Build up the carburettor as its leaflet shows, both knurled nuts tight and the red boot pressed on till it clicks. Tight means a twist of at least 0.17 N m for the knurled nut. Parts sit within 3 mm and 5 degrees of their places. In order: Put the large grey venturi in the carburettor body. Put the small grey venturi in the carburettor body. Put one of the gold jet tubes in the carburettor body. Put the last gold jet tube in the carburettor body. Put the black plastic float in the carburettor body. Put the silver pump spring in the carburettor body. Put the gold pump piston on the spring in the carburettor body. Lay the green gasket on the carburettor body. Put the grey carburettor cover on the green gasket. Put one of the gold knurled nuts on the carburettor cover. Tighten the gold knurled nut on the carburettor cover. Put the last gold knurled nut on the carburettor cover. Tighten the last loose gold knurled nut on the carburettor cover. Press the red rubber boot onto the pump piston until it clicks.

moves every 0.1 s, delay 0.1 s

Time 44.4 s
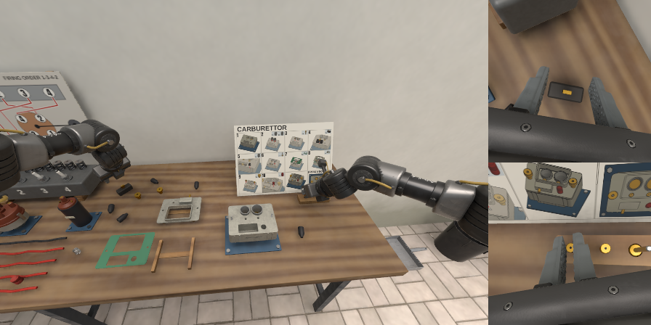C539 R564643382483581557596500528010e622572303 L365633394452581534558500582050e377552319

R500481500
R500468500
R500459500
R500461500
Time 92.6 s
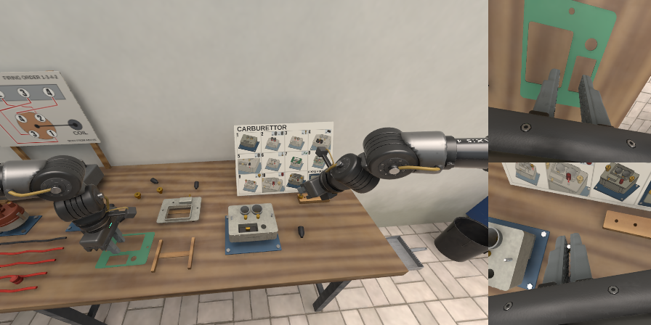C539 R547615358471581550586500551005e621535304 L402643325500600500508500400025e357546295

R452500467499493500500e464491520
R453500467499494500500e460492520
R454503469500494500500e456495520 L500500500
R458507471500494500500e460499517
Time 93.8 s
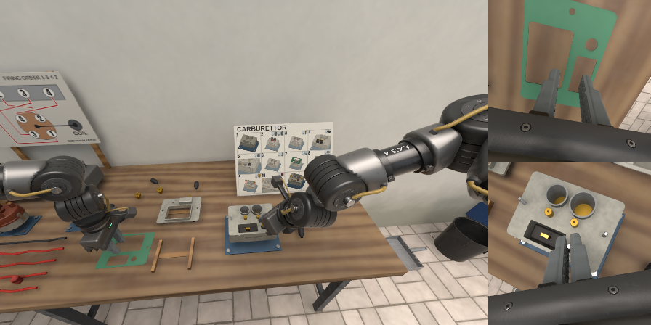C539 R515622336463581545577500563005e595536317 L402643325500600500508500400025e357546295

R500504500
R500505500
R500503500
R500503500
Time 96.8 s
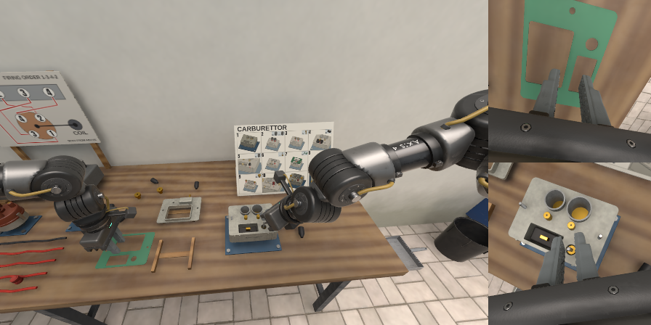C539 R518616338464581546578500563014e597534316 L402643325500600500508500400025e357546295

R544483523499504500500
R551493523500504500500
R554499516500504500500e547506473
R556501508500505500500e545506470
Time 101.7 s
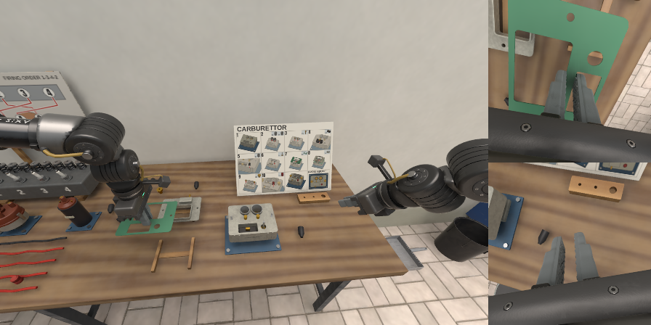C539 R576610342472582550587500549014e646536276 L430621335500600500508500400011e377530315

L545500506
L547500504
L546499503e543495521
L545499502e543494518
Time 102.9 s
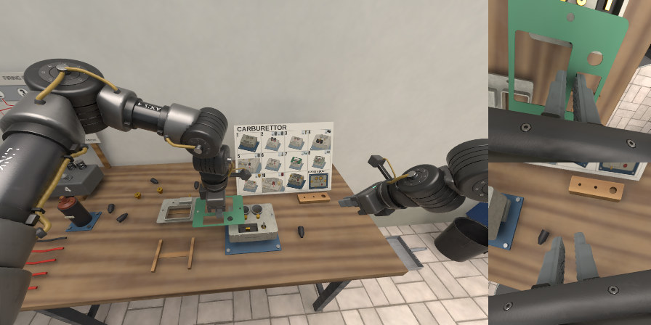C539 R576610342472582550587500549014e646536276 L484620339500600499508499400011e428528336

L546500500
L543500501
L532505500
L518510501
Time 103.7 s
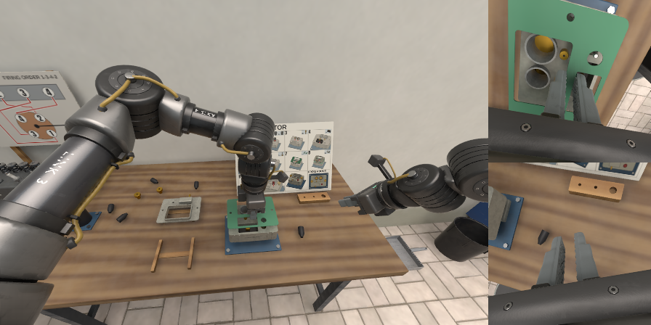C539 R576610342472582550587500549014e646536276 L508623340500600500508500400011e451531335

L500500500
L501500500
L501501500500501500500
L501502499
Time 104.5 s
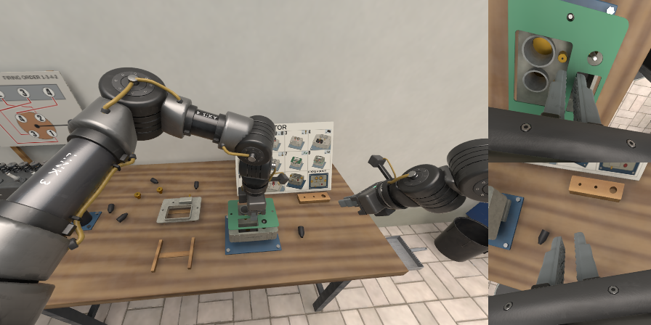C539 R576610342472582550587500549014e646536276 L508625340500600500507500400011e452532336

L500505500
L500505500
L500506500
L500508500
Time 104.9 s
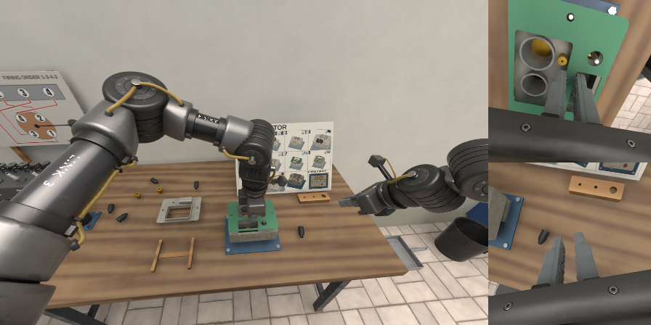C539 R576610342472582550587500549014e646536276 L508627340500600500507500400011e452533336

L500510500
L500510500
hold
hold
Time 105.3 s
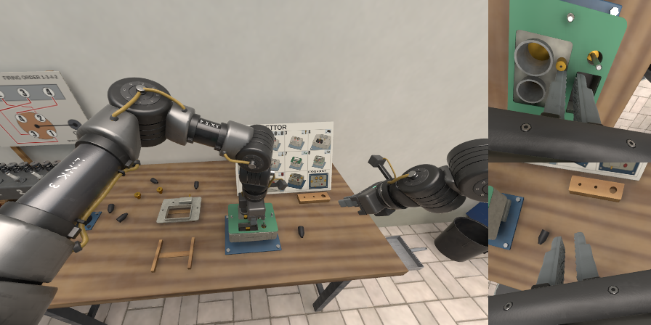C539 R576610342472582550587500549014e646536276 L508631340500600500507500400011e453536336

hold
L499500500501500500514
L499500500500500500506
hold
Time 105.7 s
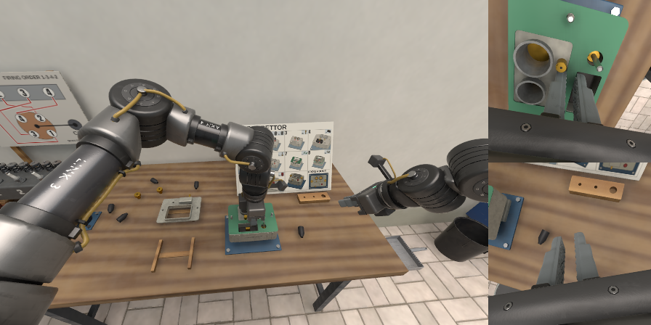C539 R576610342472582550587500549014e646536276 L508631340500600500507500400011e453536337

hold
hold
hold
L500498500
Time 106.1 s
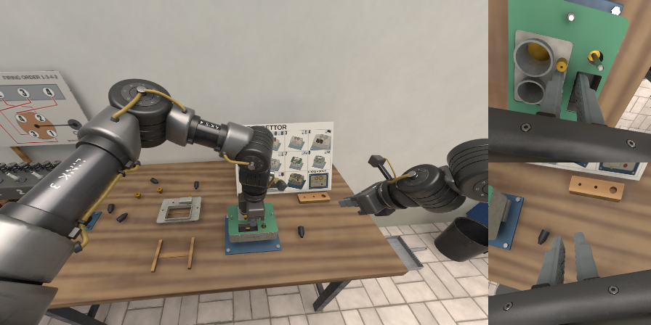C539 R576610342472582550587500549014e646536276 L508631340500600500507500400017e453536337

L500490500500497500500
L499481500501493500540
L494473502501487500540
L487471504500480500540e484481498
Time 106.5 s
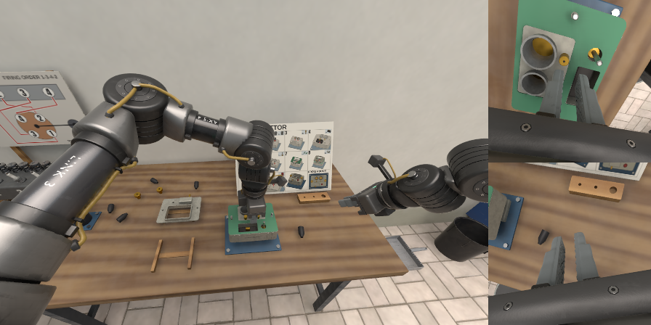C539 R576610342472582550587500549014e646536276 L508626340500600501514500401017e452534336

L481479507499472500540e482479497
L477491508499468500540e480488499
L473498509500465500540e476497501
L471500510500465500540
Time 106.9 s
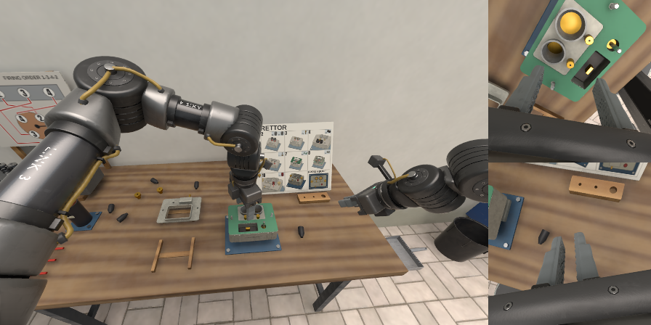C539 R576610342472582550587500549014e646536276 L500620343500600500551500414068e445527336

L470500511500464500535
L470500511500464500500e475495498
L470500511500464501500e476493497
L470500510500465501500e475498498
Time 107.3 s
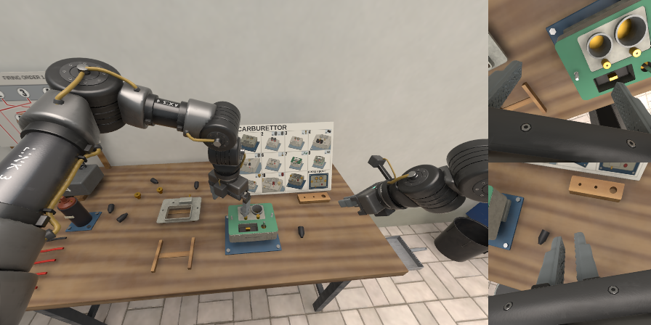C539 R576610342472582550587500549014e646536276 L488619347500600500586500449110e434528336

L470500510500465500500e472505499
L470500511500465500500e473505498
L469500512500464500500e474505497
L469500511500464500500e476499495
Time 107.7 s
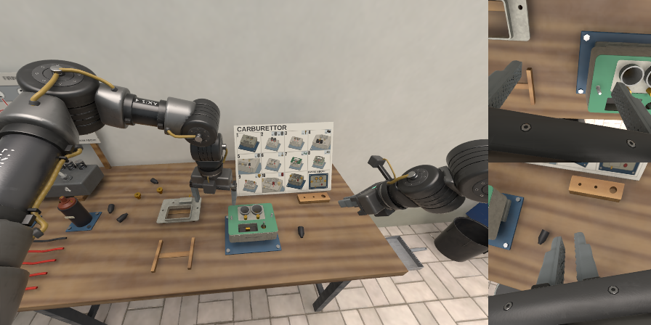C539 R576610342472582550587500549014e646536276 L476620351500600500600500496110e423528335

L470500510500465500500e477493493
L470499510500465500500
L470499511500465500500
L470500511500464500500
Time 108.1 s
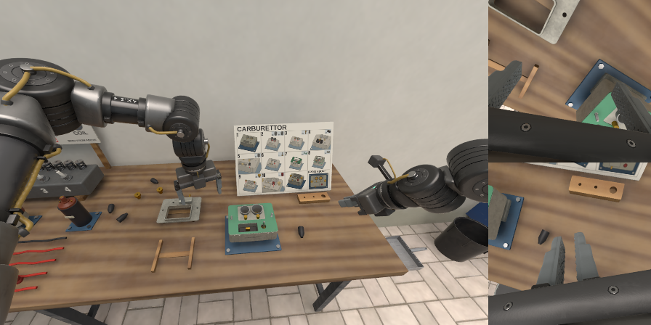C539 R576610342472582550587500549014e646536276 L464619356500600500590500544110e413527333

L470501511500464500500
L470501511500464501500
L473501510500465501500e483502494
L477503508500465500500e488496494
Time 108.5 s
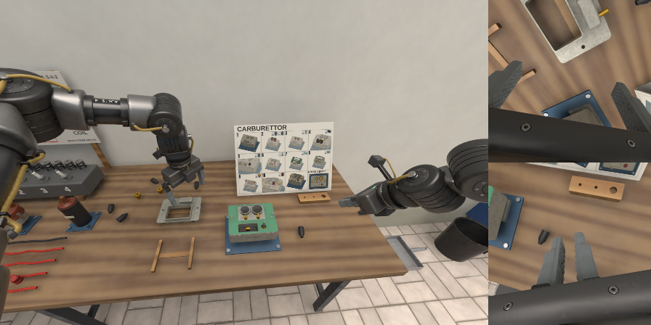C539 R576610342472582550587500549014e646536276 L452620360500600500557500582110e404530330

L481504506500465500500e490497495
L483508506500465500500e491503497
L481520507500471500500e491516500
L479532508500478500500
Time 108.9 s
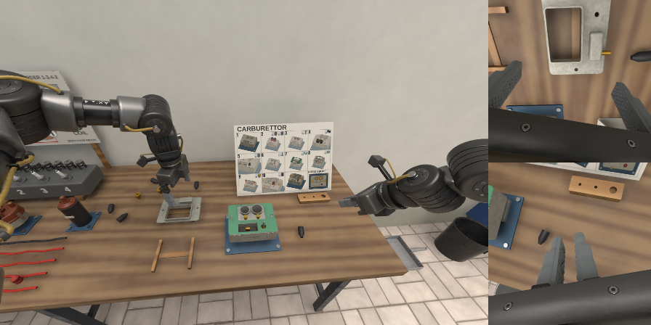C539 R576610342472582550587500549014e646536276 L444622363500600500512500599110e399530329

L484534505500486500500
L492527503500490500500
L499515500
hold
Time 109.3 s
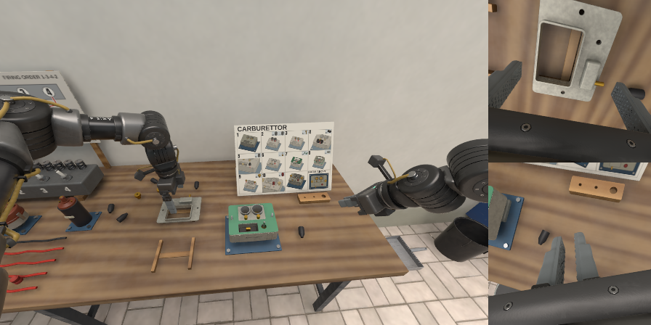C539 R576610342472582550587500549014e647536276 L439634365500600499492501600110e397539329

hold
hold
L499500500
L499505500
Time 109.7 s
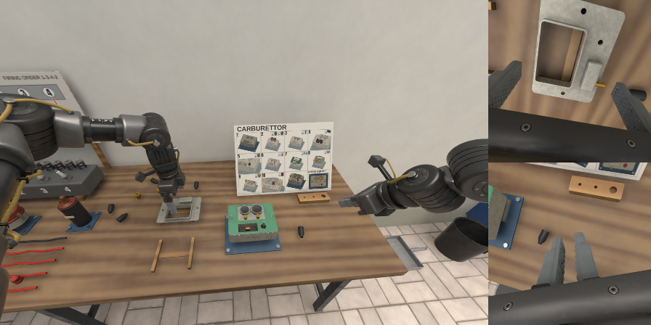C539 R576610342472582550587500549014e646536276 L439635365500600500492500600110e396540330

L500513499
L501521498
L501524498
L500524499
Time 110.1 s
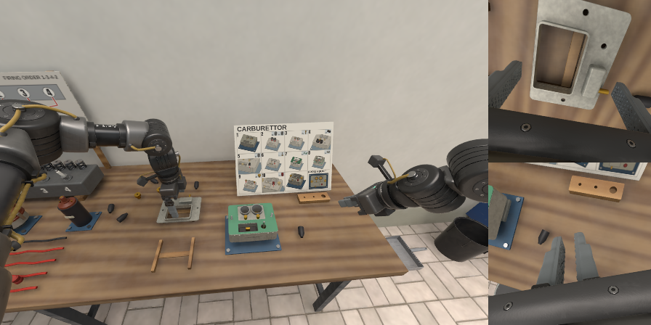C539 R576610342472582550587500549014e646536276 L439641364500600499493501600110e397543330

L499521500
L500515500
hold
hold
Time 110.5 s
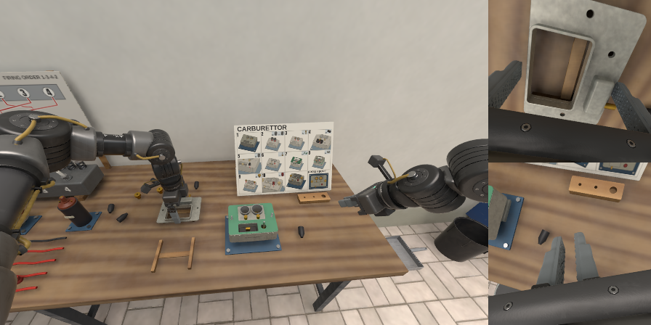C539 R576610342472582550587500549014e646536276 L439648364500600499493501600110e398548331

hold
L500500500501500500460
L500500500500500500460
L500500500500500500460
L500500500500500500460
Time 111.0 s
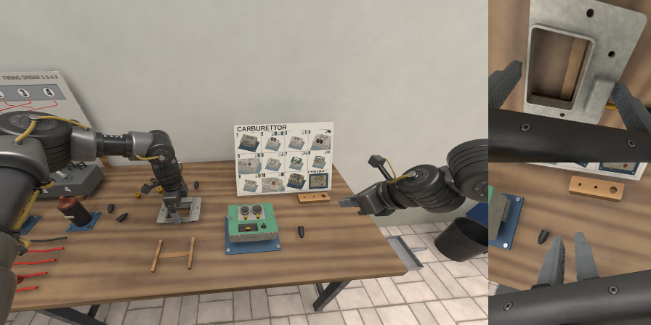C539 R576610342472582550587500549014e646536276 L439648364500600500493500600105e398549331

L500500499500500500490
L500500499500500500490
L500495500500500501490
L499485500e499488499
L503471500500501500500e500478498
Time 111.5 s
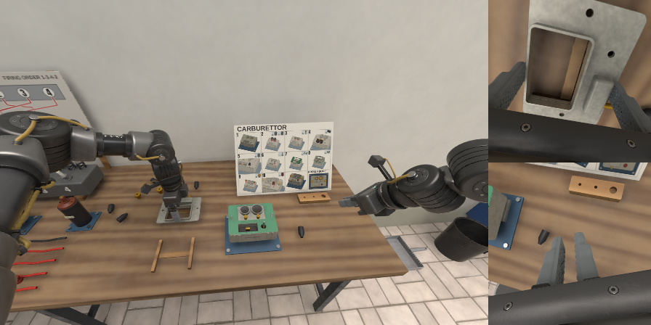C539 R576610342472582550587500549014e646536276 L439648364500600500493500600099e398549331

L508459498500504500500
L511458496500507500500
L512466496500508500500
L509480497500506500500
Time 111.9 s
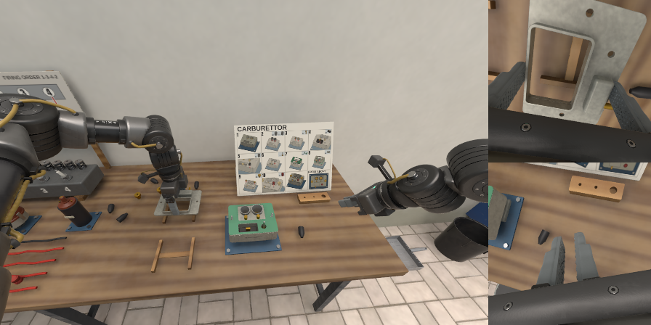C539 R576610342472582550587500549014e646536276 L442634364500600500498500600099e398539330

hold
hold
hold
hold
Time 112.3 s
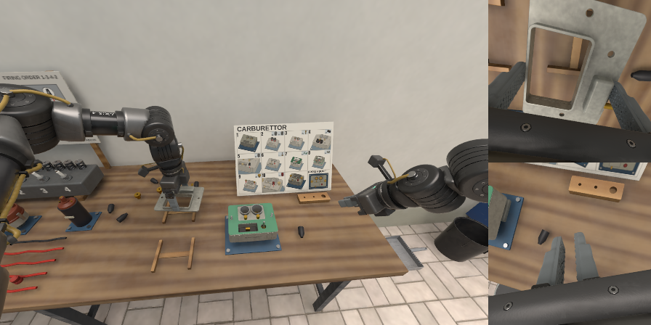C539 R576610342472582550587500549014e646536276 L444629363500600500503500600099e399536330

L504496499501505500500
L507493498501511500500
L512488496500518500500
L516485495500524500500
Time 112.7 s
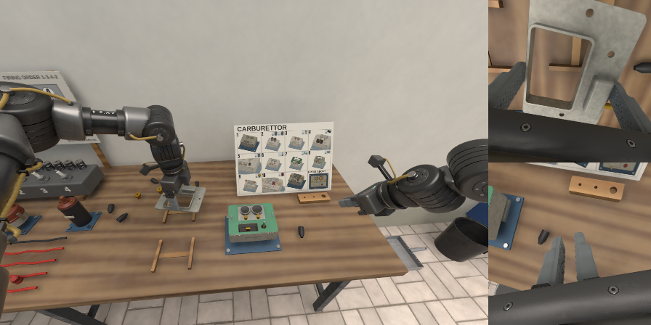C539 R576610342472582550587500549014e646536276 L446628362500600500513500599099e400535330

L519484494500528500500e514485502
L520485494500529500500e515484502
L520486494500529500500e514484501
L520487494500529500500
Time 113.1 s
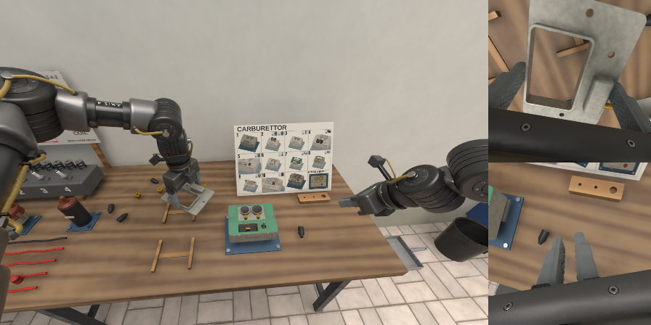C539 R576610342472582550587500549014e646536276 L453622360500600500549500587099e404530331

L520489493500529500500
L520490494500529500500
L519493494500529499500
L520495494500529499500
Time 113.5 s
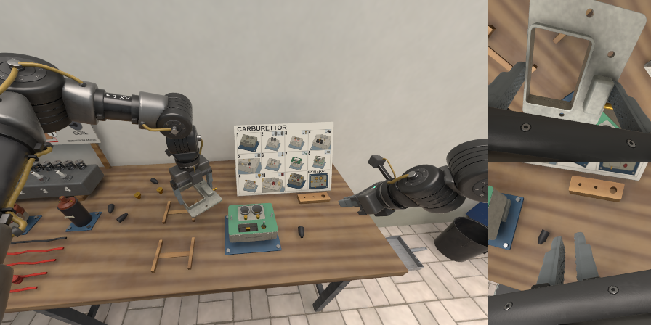C539 R576610342472582550587500549014e646536276 L461618358500600500580500560099e411525331

L521497493500529500500
L522498493500529500500e521492502
L523499493500529500500e521492502
L523499493500529500500e520494502
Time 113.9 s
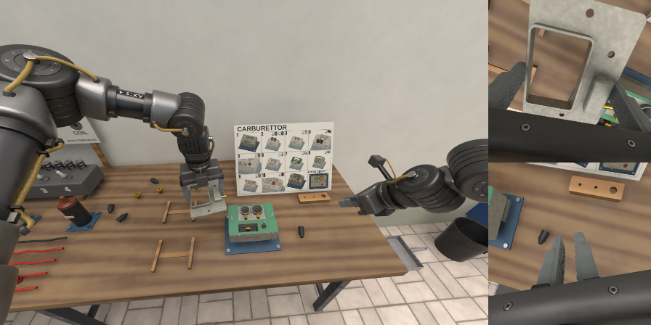C539 R576610342472582550587500549014e646536276 L470618355500600500597500522099e418523332

L523498493500529499500e520496502
L522499493500529499500e520495501
L522499493500529499500
L522499493501529500500
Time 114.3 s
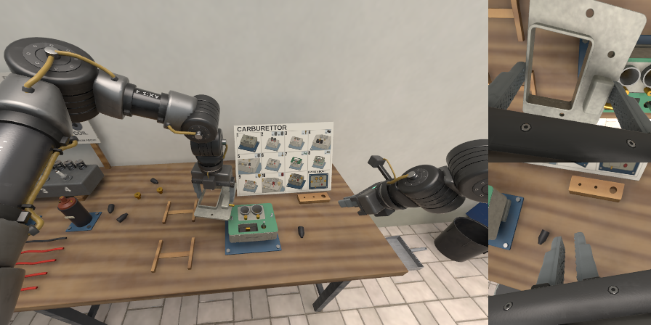C539 R576610342472582550587500549014e646536276 L479618352500600500598500481099e426521333

L523499493501529500500
L522499493500529500500
L522499493499529500500
L522499493500529499500
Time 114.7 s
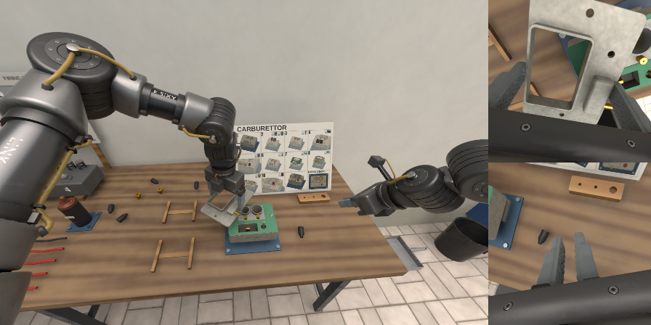C539 R576610342472582550587500549014e646536276 L488618350500600500583500444099e434519333

L523499493500529499500
L522499493500529500500e523494496
L522498493500529500500e525493495
L522498493500529500500e523494495
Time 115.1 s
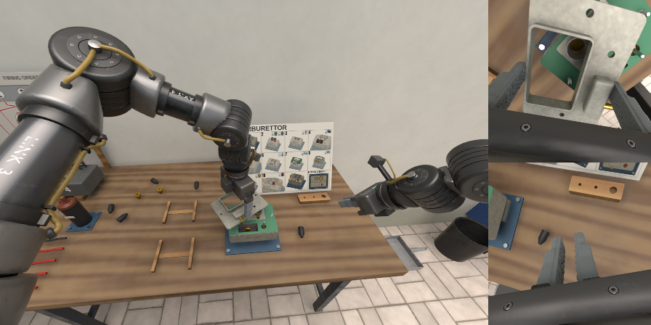C539 R576610342472582550587500549014e646536276 L497618347500600500553500415099e443518332

L522498493500528499500e522496495
L520500494500527499500
L514505496500521500500
L507509497500514500500
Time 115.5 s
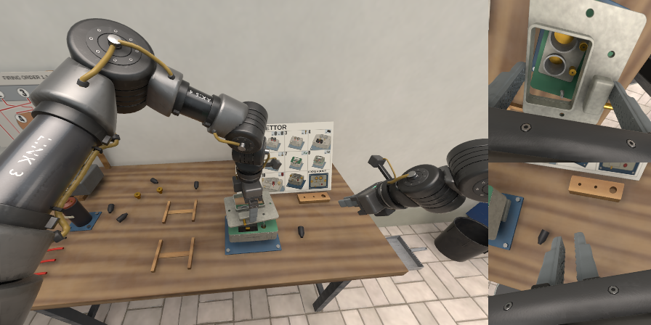C539 R576610342472582550587500549014e646536276 L505618345500600500516500401099e452516330

L503508498
hold
L499499500500500500500
hold
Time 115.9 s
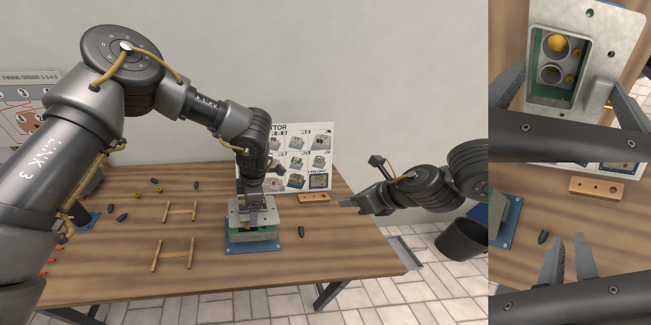C539 R576610342472582550587500549014e646536276 L507620344500600500508500400099e455517330

hold
L499500499
hold
L498502499
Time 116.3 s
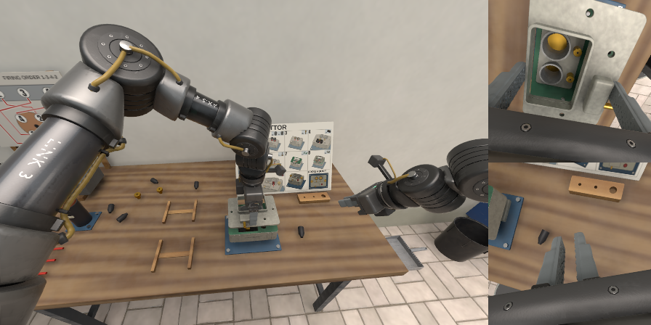C539 R576610342472582550587500549014e646536276 L506621344500600500508500400099e455517330

L499502499500501500500
L499503499
L500503500
L500504500
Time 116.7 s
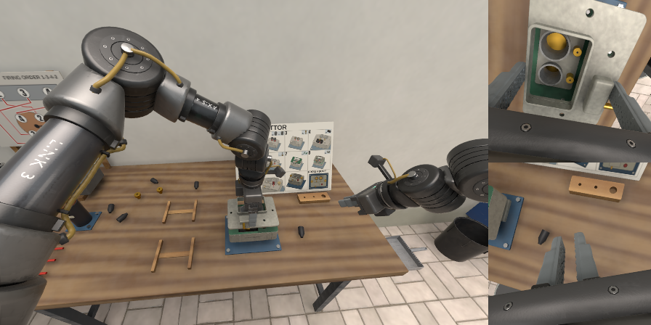C539 R576610342472582550587500549014e646536276 L506622344500600500507500400099e455518331

L500504500
L500504499
L500504499
L500504499
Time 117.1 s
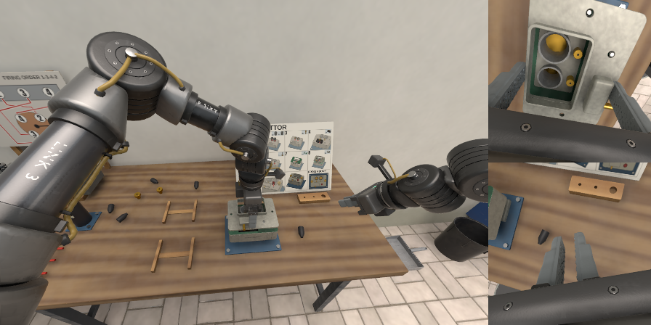C539 R576610342472582550587500549014e646536276 L506624344500600500507500400099e455519331

L500505500
L500508500
L500511500
L500508500
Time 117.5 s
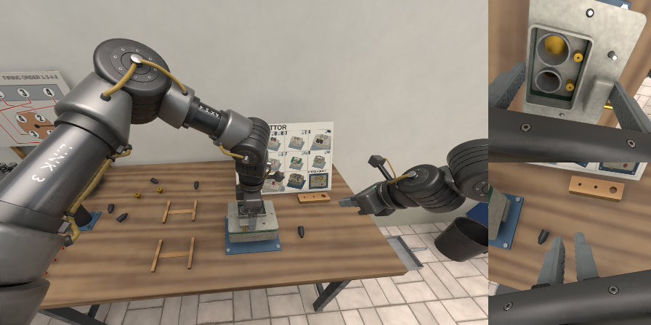C539 R576610342472582550587500549014e646536276 L506627344500600500507500400099e456521332

hold
hold
L500500500500500500514
L500500500500500500509
hold
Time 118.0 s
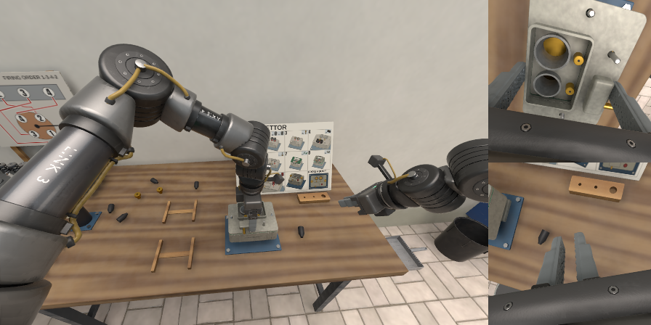C539 R576610342472582550587500549014e646536276 L506629344500600500507500400099e456523332

hold
L500498500
L499490500500499500500
L497481500500496500460
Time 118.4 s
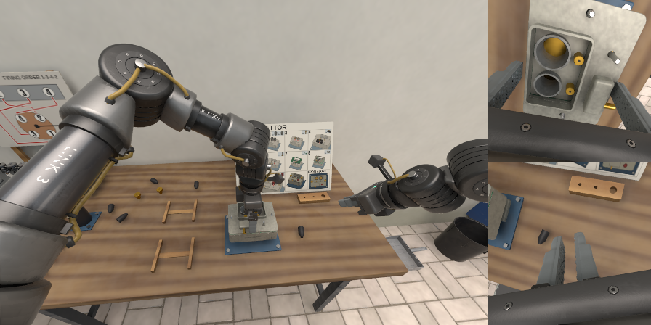C539 R576610342472582550587500549014e646536276 L506628344500600500507500400108e456523332

L486477503500490500460
L472478510500484500460
L455486523502478500462
L447497520500475500500e454496502
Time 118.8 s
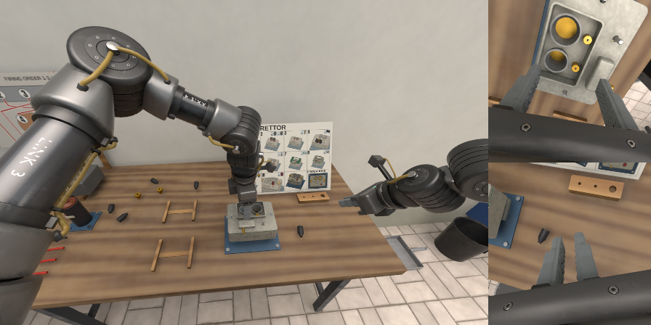C539 R576610342472582550587500549014e646536277 L499620346500600500523500403068e449518332

L443500519500473500500e452499501
L444499517500473500500e452501499
L444499516500474500500e449508499
L444500517500474501500e449514498
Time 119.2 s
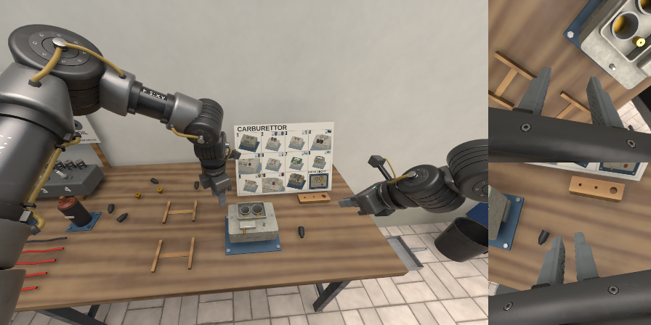C539 R576610342472582550587500549014e646536276 L477619353501600500556500417045e430517332

L443501519500474501500e452512495
L443501519500473500500e457510492
L444500518500474500500e457513491
L444500517500474501500e460515490
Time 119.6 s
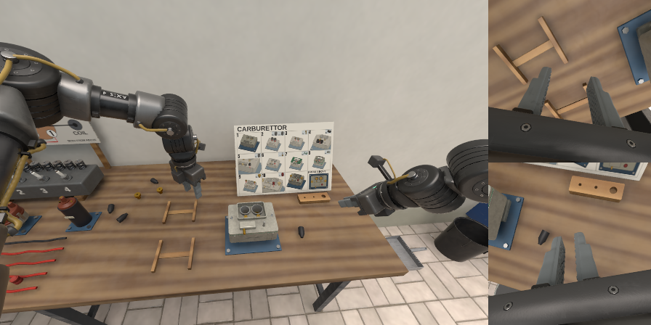C539 R576610342472582550587500549014e646536276 L455620361501600500583499444045e411522330

L445500517500474501500e465511489
L444500518500473500500e470507488
L445500518500474500500
L444500519500474501500
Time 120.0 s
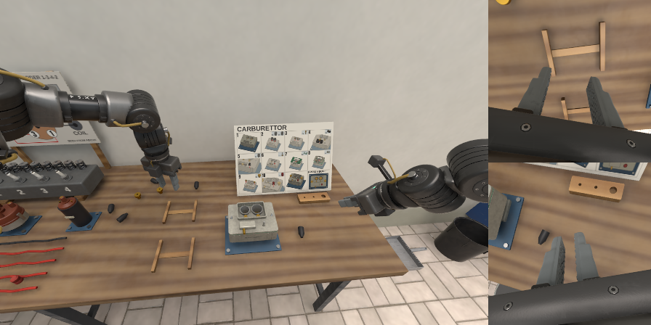C539 R576610342472582550587500549014e646536276 L432620368501600500597499477045e396526326

L444499518500473501500
L445500518501473500500
L445501518501472500500
L447502517500472501500
